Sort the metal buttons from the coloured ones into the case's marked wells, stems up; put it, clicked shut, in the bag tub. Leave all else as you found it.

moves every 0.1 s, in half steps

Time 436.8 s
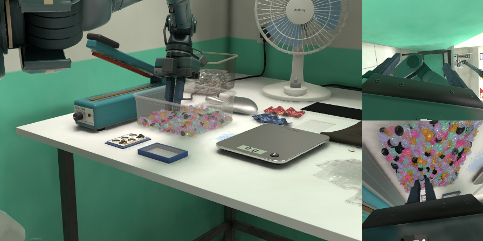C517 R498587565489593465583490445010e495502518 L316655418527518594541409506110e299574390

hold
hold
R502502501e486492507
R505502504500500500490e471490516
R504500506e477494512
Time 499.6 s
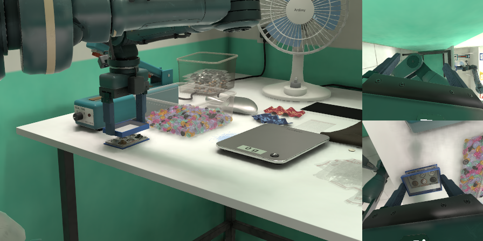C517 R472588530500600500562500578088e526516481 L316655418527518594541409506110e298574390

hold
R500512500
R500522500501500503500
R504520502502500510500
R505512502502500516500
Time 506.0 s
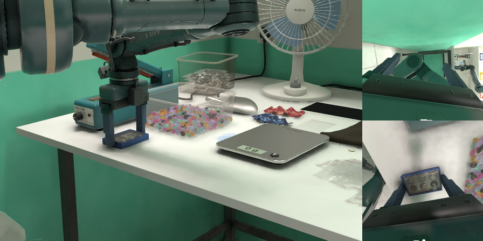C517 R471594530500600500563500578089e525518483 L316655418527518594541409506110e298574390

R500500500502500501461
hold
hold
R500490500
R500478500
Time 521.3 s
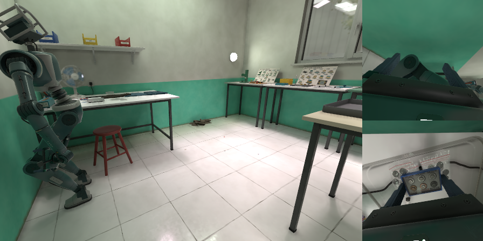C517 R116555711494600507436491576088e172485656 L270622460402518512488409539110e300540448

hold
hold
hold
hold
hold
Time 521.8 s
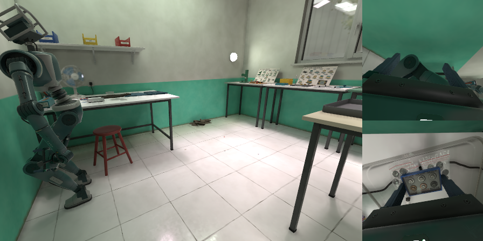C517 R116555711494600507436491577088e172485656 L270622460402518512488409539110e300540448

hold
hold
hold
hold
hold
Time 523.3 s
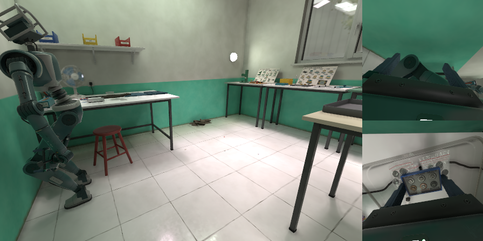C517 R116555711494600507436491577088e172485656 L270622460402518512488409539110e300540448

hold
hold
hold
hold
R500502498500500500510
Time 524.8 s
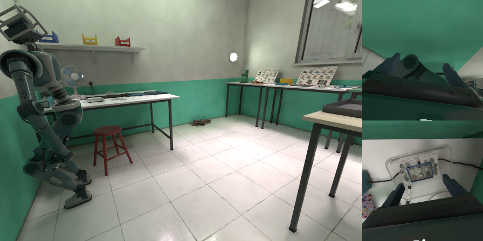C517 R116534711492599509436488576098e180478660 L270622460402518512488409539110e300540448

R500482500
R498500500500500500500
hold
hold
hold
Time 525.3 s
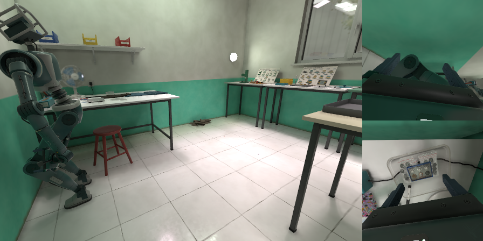C517 R116532711492599509436488576098e180478660 L270622460402518512488409539110e300540448

hold
hold
hold
hold
hold
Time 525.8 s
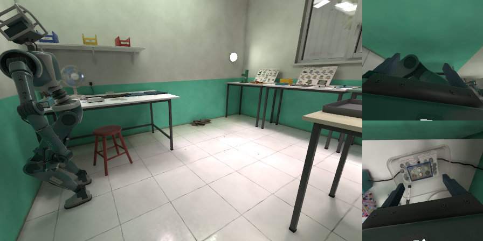C517 R116532711492599509436488576098e180478660 L270622460402518512488409539110e300540448

hold
hold
hold
hold
hold
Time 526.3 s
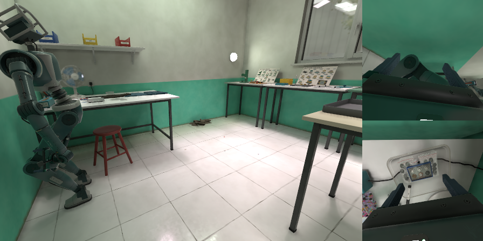C517 R116532711492599509436488576098e180478660 L270622460402518512488409539110e300540448

hold
hold
hold
hold
hold
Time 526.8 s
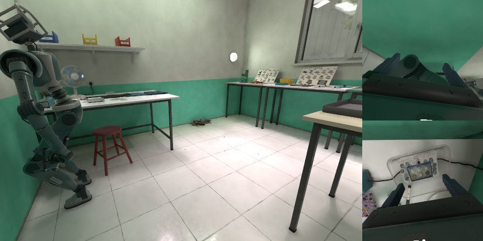C517 R116532711492599509436488576098e180478660 L270622460402518512488409539110e300540448

hold
hold
hold
hold
hold
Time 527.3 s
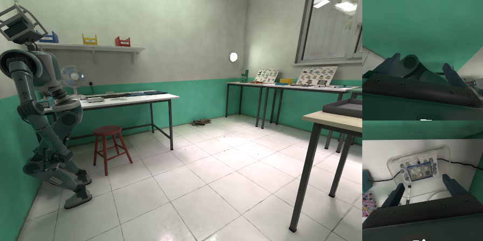C517 R116532711492599509436488576098e180478660 L270622460402518512488409539110e300540448

hold
hold
hold
hold
hold
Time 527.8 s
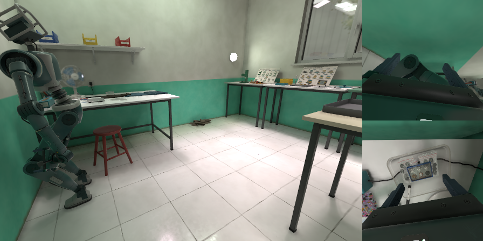C517 R116532711492599509436488576098e180478660 L270622460402518512488409539110e300540448

hold
hold
hold
hold
hold
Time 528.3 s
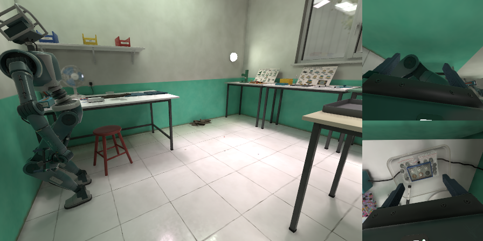C517 R116532711492599509436488576098e180478660 L270622460402518512488409539110e300540448

hold
hold
hold
hold
hold
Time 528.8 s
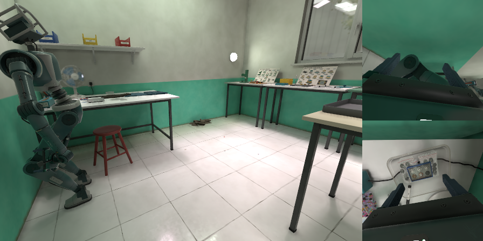C517 R116532711492599509436488576098e180478660 L270622460402518512488409539110e300540448

hold
hold
hold
hold
hold
hold
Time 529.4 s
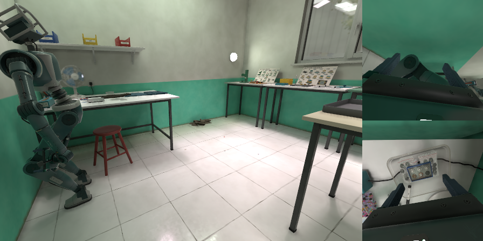C517 R116532711492599509436488576098e180478660 L270622460402518512488409539110e300540448

hold
hold
hold
hold
hold
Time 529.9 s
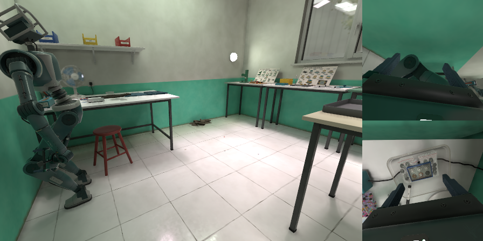C517 R116532711492599509436488576098e180478660 L270622460402518512488409539110e300540448

hold
hold
hold
hold
hold
hold
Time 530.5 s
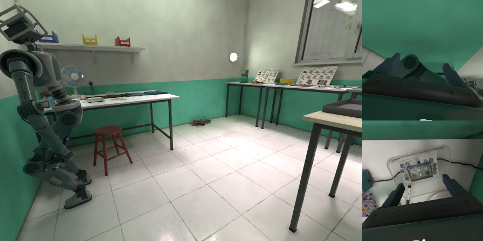C517 R116532711492599509436488576098e180478660 L270622460402518512488409539110e300540448

hold
hold
hold
hold
hold
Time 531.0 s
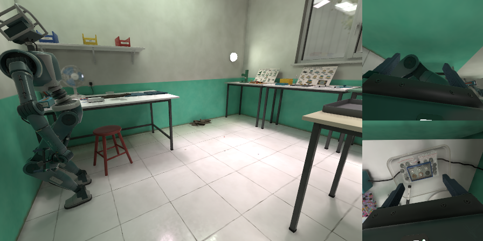C517 R116532711492599509436488576098e180478660 L270622460402518512488409539110e300540448

hold
hold
hold
hold
hold
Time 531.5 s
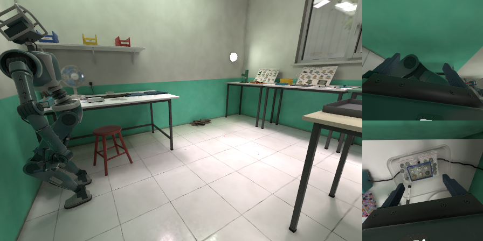C517 R116532711492599509436488576098e180478660 L270622460402518512488409539110e300540448

hold
hold
hold
hold
hold
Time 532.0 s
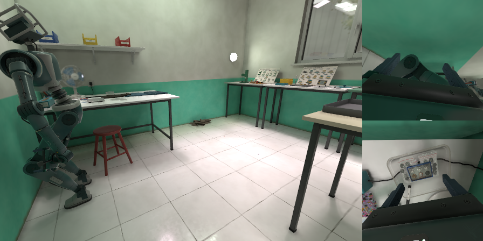C517 R116532711492599509436488576098e180478660 L270622460402518512488409539110e300540448

hold
hold
hold
R527496477498500498460
R554492455496500496460
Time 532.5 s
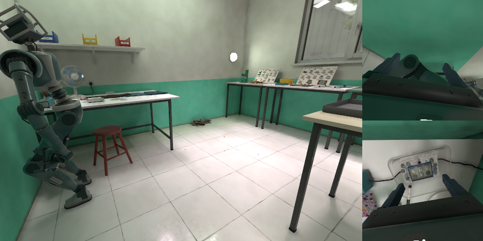C517 R116532710492599509436488576097e184476661 L270622460402518512488409539110e300540448

R573490443494502496460
R569492439492502496460
R569494439492502494460e584476506
R571490439492500494464
R571490439492500494500
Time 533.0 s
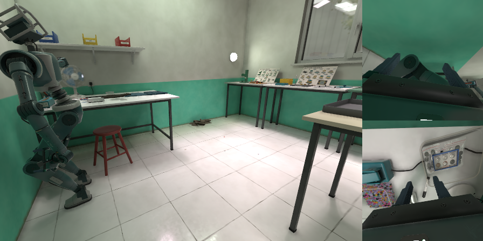C517 R137529693497600504436495577048e208468665 L270622460402518511488409539110e300540447

R567490443492502496500
R544494462
R519498485496500498500
hold
hold
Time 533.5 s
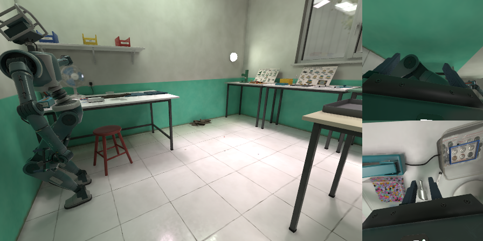C517 R146528685500600500437500577030e218464664 L270622460402518512488409540110e300540447

hold
hold
hold
hold
R500498500
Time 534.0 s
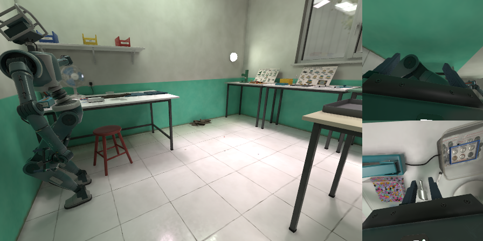C517 R146528685500600500437500577030e218464664 L270622460402518512488409539110e300540447

hold
hold
hold
hold
hold
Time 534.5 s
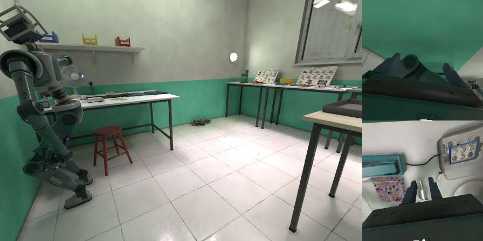C517 R146528685500600500437500577030e218464664 L270622460402518512488409539110e300540447

B500501499
B497505490
B492513476
B487521462
B485525456
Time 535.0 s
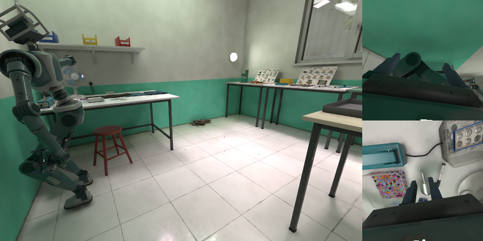C517 R160528689500600500442500581030e230464663 L269621456403518518490409540110e299540441

B487523459
B491515473
R498502500 B496506487
B494504490
B486510479
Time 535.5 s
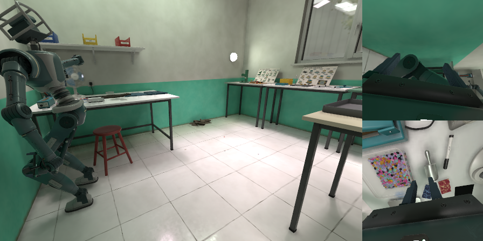C517 R181528692500600500450500586030e249464659 L269621450405518527494409541110e297540433

B475518464
B467525452
B460531441
B456535433
B453538428
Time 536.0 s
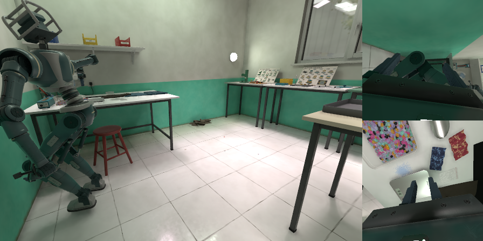C517 R233528697500600500467500594030e293464652 L274621443412518544502409541110e298540420

B453538428
B454537429
B457534434
B462530441
B468525451
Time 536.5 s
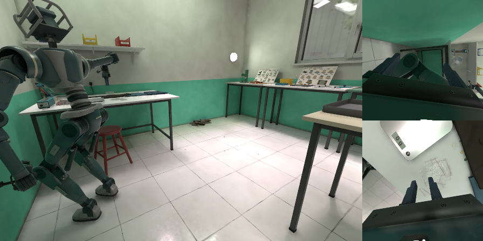C517 R303528687499600500491500600030e349464628 L278622431426518565512409540110e296540403

B477518465
B485511478
B494504490
B495497493
B490491486
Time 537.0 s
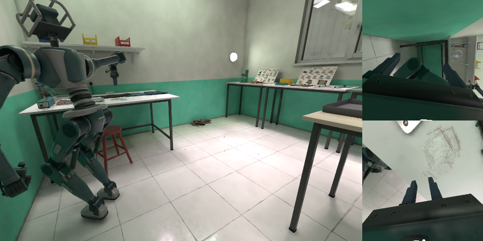C517 R323528681500600500499500600030e365464619 L278622428431518570515409538110e294540399

B481486474
B473481463
B466477454
B460474446
B455472441
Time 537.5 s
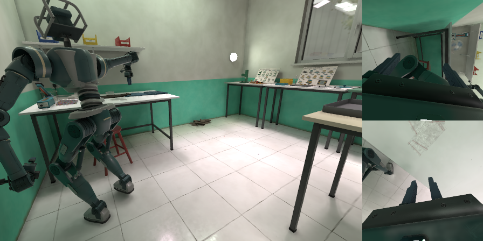C517 R365528685500600500514500599030e398464618 L284622441442518579521409536110e296540410

B452469436
B450468433
B448466430
B448467430
B450468432
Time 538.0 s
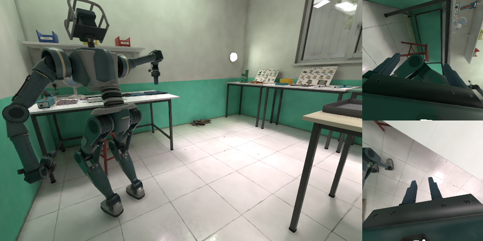C517 R439528677500600500538500592030e454464604 L300621461464518591529409530110e303540428

B453470437
B457472442
B462475448
B467478455
B474482464
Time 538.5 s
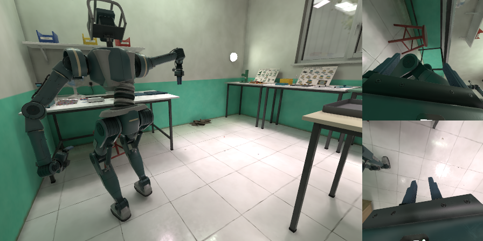C517 R497528657499600500557500582030e496464582 L315621475484518597535409523110e312540442

B481487474
B489492484
hold
hold
hold
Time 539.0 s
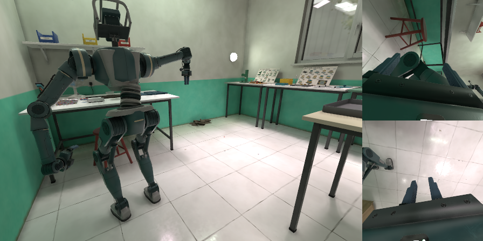C517 R510528650500600500561500579030e506464575 L320622477489518598536409521110e314540445

hold
hold
hold
hold
hold
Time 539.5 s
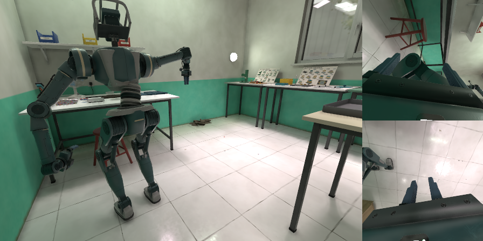C517 R510528650500600500561500579030e505464575 L320622477489518598536409521110e314540445

hold
hold
hold
hold
hold
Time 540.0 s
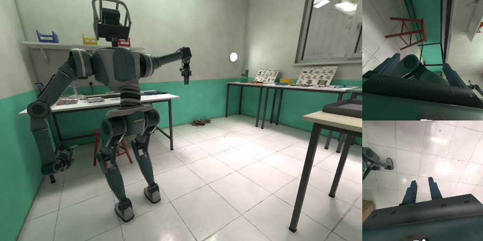C517 R510528650500600500561500579030e506464575 L320622477489518598536409521110e314540445

hold
hold
hold
hold
hold
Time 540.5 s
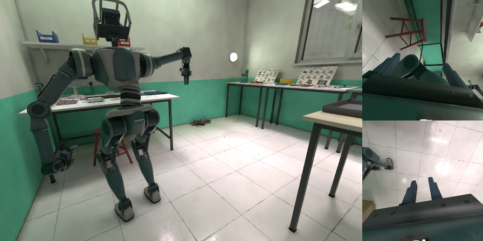C517 R510528650500600500561500579030e506464575 L320622477489518598536409521110e314540445

hold
hold
hold
hold
hold
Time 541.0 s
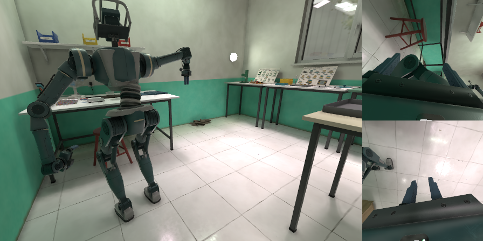C517 R510528650500600500561500579030e506464575 L320622477489518598536409521110e314540445

hold
hold
hold
hold
hold
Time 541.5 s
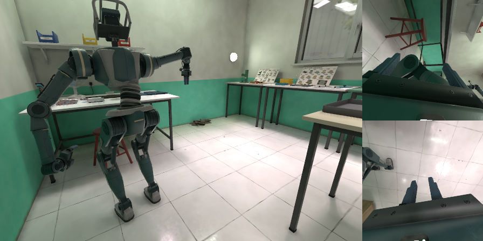C517 R510528650500600500561500579030e506464575 L320622477489518598536409521110e314540445

hold
hold
hold
hold
hold
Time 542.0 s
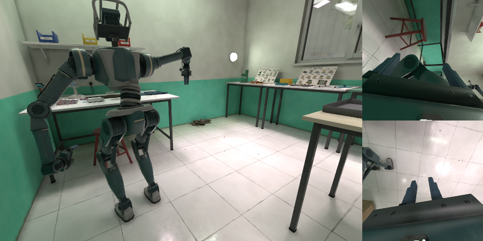C517 R510528650500600500561500579030e506464575 L320622477489518598536409521110e314540445

hold
hold
hold
hold
hold
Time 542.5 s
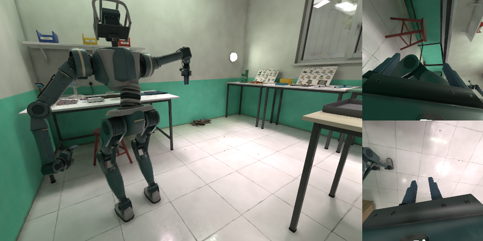C517 R510528650500600500561500579030e506464575 L320622477489518598536409521110e314540445

hold
hold
hold
hold
hold
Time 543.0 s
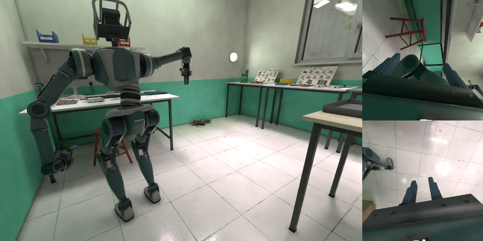C517 R510528650500600500561500579030e506464575 L320622477489518598536409521110e314540445

hold
hold
hold
hold
hold
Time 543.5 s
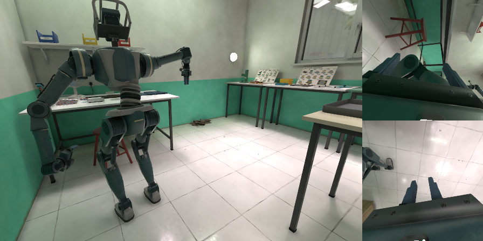C517 R510528650500600500561500579030e506464575 L320622477489518598536409521110e314540445

hold
hold
hold
hold
hold
hold
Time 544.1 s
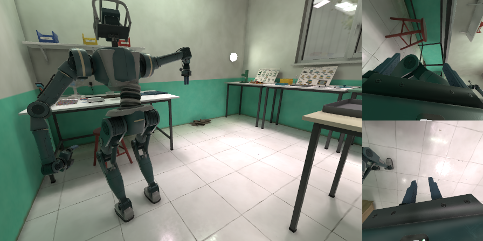C517 R510528650500600500561500579030e506464575 L320622477489518598536409521110e314540445

hold
hold
hold
hold
hold
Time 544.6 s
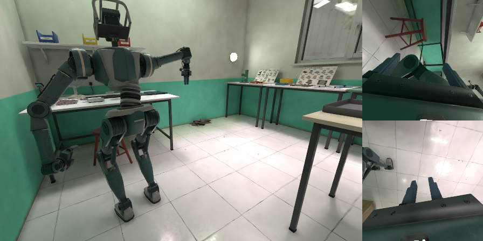C517 R510528650500600500561500579030e506464575 L320622477489518598536409521110e314540445

hold
hold
hold
hold
hold
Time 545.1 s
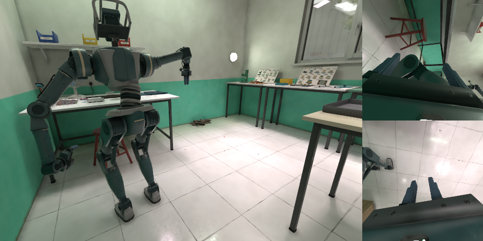C517 R510528650500600500561500579030e506464575 L320622477489518598536409521110e314540445

hold
hold
hold
hold
hold
